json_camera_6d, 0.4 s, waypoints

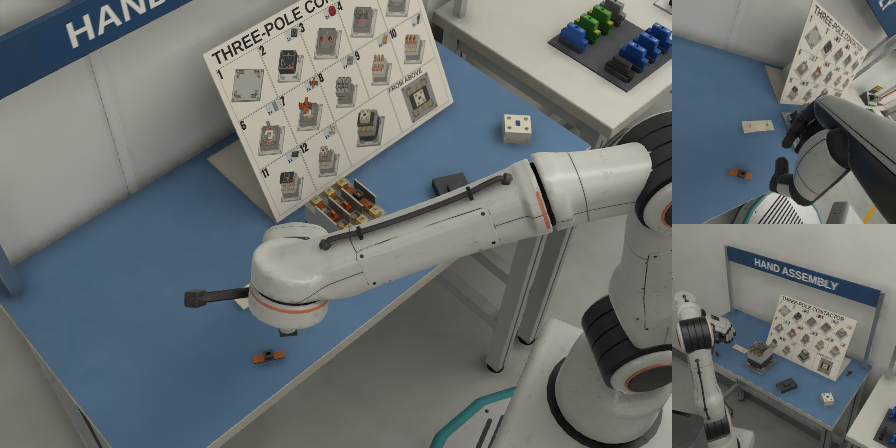R -65 113 1210, 2 61 79, 0 -79 61, 7, tips 24 46 155, 26 87 157, 9 62 105, -14 57 94, -30 56 85. Base. Camera 1115, 0 -62 -79
{"arm": {"position": [-0.065, 0.113, 1.210], "rotation": [-1.000, 0.006, 0.015, 0.005, -0.795, 0.607], "gripper": 0.007, "thumb": [0.024, 0.046, 0.155], "index": [0.026, 0.087, 0.157], "middle": [0.009, 0.062, 0.105], "ring": [-0.014, 0.057, 0.094], "little": [-0.030, 0.056, 0.085]}, "base": [0.000, 0.000, 0.000]}

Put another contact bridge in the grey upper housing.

{"arm": {"position": [-0.083, 0.167, 1.231], "rotation": [-0.990, 0.110, -0.088, -0.140, -0.778, 0.613], "gripper": 0.007, "thumb": [0.024, 0.046, 0.155], "index": [0.026, 0.088, 0.157], "middle": [0.009, 0.062, 0.105], "ring": [-0.014, 0.057, 0.094], "little": [-0.030, 0.056, 0.085]}, "base": [0.000, 0.000, 0.000]}
